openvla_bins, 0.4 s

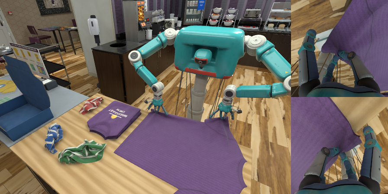R 91 112 1198, 2 84 54, 52 -47 71, 0, tips 0 -7 123, 75 0 122, 0 7 123, -83 0 119. L 526 144 1063, 2 84 55, -8 55 -83, 0, tips 0 5 124, 75 0 122, 0 -8 123, -76 0 122. Base. Camera 1590, -2 -83 -55

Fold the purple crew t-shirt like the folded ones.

131 125 131 128 128 128 0 128 128 128 128 128 128 128 128 128 128 128 128 131 121 129 129 131 129 0 128 128 128 128 128 128 128 128 128 128 128 128 128 128 128
